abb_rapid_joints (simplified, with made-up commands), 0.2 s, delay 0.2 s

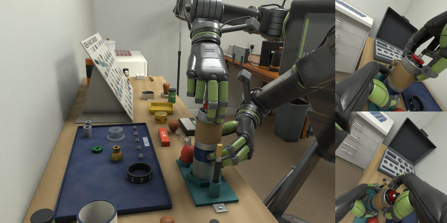R joints 100 24 -98 90 94 -50 8, 520 24 165, 1 -1 -100, 51 86 0, 54, tips 15 12 124, 24 81 125, 6 81 125, -10 40 65, -22 39 58. L joints 89 -1 -128 101 31 -109 -144, 520 25 73, 90 -22 -38, -24 -97 0, 47, tips 16 -15 125, 24 -77 125, 7 -78 125, -10 -42 56, -22 -42 51. Torso joints 371. Base. Camera 859 405 350, -49 -80 -35, -86 51 3
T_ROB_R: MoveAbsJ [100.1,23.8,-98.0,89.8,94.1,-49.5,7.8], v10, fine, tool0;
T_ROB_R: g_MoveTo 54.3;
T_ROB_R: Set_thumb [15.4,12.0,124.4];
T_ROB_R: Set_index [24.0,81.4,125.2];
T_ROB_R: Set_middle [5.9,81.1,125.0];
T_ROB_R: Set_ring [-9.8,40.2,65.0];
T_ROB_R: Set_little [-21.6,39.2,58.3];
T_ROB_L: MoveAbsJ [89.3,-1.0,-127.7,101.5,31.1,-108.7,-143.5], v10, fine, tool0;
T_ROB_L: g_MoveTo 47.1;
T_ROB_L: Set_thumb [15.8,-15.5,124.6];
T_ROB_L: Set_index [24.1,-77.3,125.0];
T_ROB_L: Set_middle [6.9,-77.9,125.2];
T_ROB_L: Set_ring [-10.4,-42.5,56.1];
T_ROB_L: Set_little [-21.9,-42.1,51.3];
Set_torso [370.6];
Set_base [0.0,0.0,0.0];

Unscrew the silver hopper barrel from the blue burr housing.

T_ROB_R: MoveAbsJ [101.6,19.2,-98.1,97.9,66.0,-66.5,67.1], v200, fine, tool0;
T_ROB_R: g_MoveTo 54.1;
T_ROB_R: Set_thumb [15.4,12.4,124.4];
T_ROB_R: Set_index [24.0,81.0,125.2];
T_ROB_R: Set_middle [5.8,81.5,125.0];
T_ROB_R: Set_ring [-9.9,40.2,66.1];
T_ROB_R: Set_little [-21.3,39.3,58.5];
T_ROB_L: MoveAbsJ [89.2,-1.1,-127.7,101.5,31.1,-108.7,-143.6], v20, fine, tool0;
T_ROB_L: g_MoveTo 32.3;
T_ROB_L: Set_thumb [16.2,-46.6,117.3];
T_ROB_L: Set_index [22.0,-59.7,121.1];
T_ROB_L: Set_middle [6.1,-61.3,120.6];
T_ROB_L: Set_ring [-10.2,-42.4,56.2];
T_ROB_L: Set_little [-21.2,-41.2,52.0];
Set_base [0.0,-0.1,0.0];
